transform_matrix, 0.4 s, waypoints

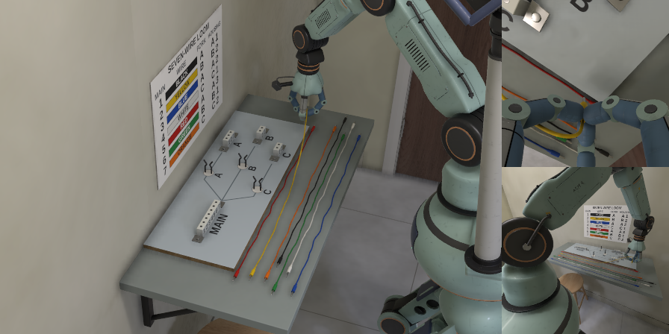R 440 -295 66, 0 1 -100, 12 -99 -1, 3, tips 0 -10 132, 6 3 131, -8 6 133. Base. Camera -9 1444 1254, 26 -75 -61, -94 -34 2
matrix: 0.992 0.122 -0.005 0.440 0.122 -0.992 0.007 -0.295 -0.004 -0.007 -1.000 0.066; gripper: 0.003; thumb: 0.000 -0.010 0.132; index: 0.006 0.003 0.131; middle: -0.008 0.006 0.133
base: 0.000 0.000 0.000

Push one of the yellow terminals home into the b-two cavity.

matrix: 0.981 -0.189 0.029 0.502 -0.190 -0.982 0.009 -0.254 0.027 -0.015 -1.000 0.114; gripper: 0.000; thumb: 0.000 -0.008 0.130; index: 0.004 0.002 0.129; middle: -0.004 0.002 0.129
